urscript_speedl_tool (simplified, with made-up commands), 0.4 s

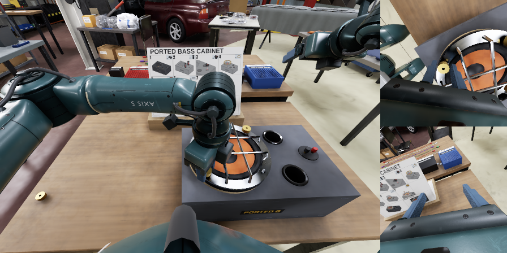R 328 159 454, 9 56 82, 99 2 -13, 90. L 40 336 207, 1 100 1, 57 -1 82, 34. Base. Head -2 43. Camera 536, 0 68 74, 100 0 0

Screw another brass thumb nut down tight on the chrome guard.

right: speedl(in_tool([0.000, 0.000, 0.000, 0.00, 0.00, 0.00]), a=5)
right: rq_move(46)
left: speedl(in_tool([0.000, 0.000, 0.002, 0.00, 0.00, 0.06]), a=5)
left: rq_move(205)
set_base([0.000, 0.000, 0.000])
set_head([0.00, 0.00])
